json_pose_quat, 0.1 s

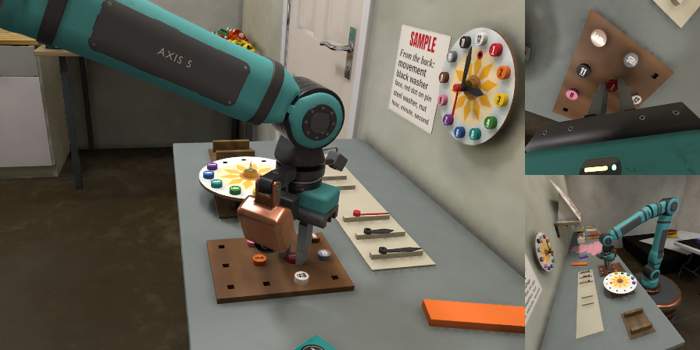R 535 19 19, 0 0 -100, 63 -78 0, 19. Base. Camera 288 -531 414, 30 86 -41, 95 -31 5
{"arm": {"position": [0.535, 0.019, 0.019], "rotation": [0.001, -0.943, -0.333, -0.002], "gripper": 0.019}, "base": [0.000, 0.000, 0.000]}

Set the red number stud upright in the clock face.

{"arm": {"position": [0.537, 0.026, 0.036], "rotation": [0.000, -0.943, -0.333, -0.003], "gripper": 0.011}}
